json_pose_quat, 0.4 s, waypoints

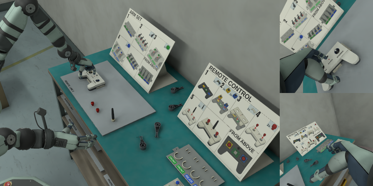R 510 -128 263, 41 82 -40, 86 -50 -13, 81, tips 13 -10 103, 18 89 104, 3 90 105, -11 90 102. L 431 447 59, -2 0 -100, -84 -54 1, 42, tips 12 -2 105, 13 -77 105, 5 -37 62, -8 -34 55. Base. Camera 715 -875 1099, -1 75 -66, 100 1 0
{"right": {"position": [0.510, -0.128, 0.263], "rotation": [0.319, -0.743, -0.386, -0.444], "gripper": 0.081, "thumb": [0.013, -0.010, 0.103], "index": [0.018, 0.089, 0.104], "middle": [0.003, 0.090, 0.105], "ring": [-0.011, 0.090, 0.102]}, "left": {"position": [0.431, 0.447, 0.059], "rotation": [0.005, 0.877, -0.480, -0.006], "gripper": 0.042, "thumb": [0.012, -0.002, 0.105], "index": [0.013, -0.077, 0.105], "middle": [0.005, -0.037, 0.062], "ring": [-0.008, -0.034, 0.055]}, "base": [0.000, 0.000, 0.000]}

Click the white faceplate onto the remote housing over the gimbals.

{"right": {"position": [0.511, -0.128, 0.263]}, "left": {"position": [0.420, 0.441, 0.048], "rotation": [0.006, 0.877, -0.480, -0.006], "thumb": [0.013, -0.003, 0.105]}}
